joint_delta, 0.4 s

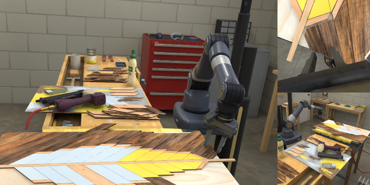R joints -84 54 50 -7 81 37, 147 569 949, 12 -11 -99, 74 -65 16, 43. Torso joints 486. Base. Camera 530 1528 1481, -9 -94 -33, -100 7 7

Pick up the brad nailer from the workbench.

R518452518503523481538
